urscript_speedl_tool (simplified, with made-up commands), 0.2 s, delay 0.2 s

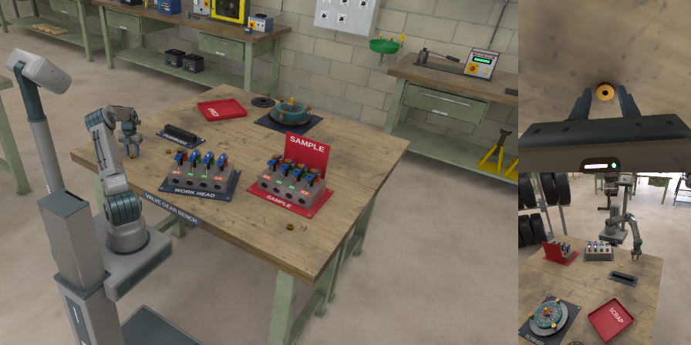R -592 1064 1729, 0 100 -1, 99 0 -15, 42. Base. Camera 2050, 3 55 83, 100 -6 0

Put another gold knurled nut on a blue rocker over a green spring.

speedl(in_tool([-0.002, -0.001, 0.002, 0.00, 0.00, 0.00]), a=5)
rq_move(157)
set_base([0.000, 0.000, 0.00])
